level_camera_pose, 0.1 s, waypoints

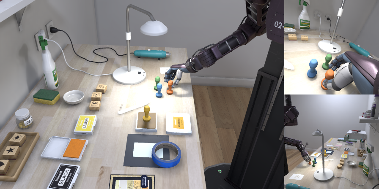R 128 615 990, -40 90 -17, -57 -9 82, 33, tips 13 17 105, 18 63 105, 3 62 105, -10 62 102, -23 64 92. Camera 672, 0 57 82, 100 0 0
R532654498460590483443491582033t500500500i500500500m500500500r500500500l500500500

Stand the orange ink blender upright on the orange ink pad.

R532654498460590482442490581014t500510500i500489500m500492500r500494500l500491500
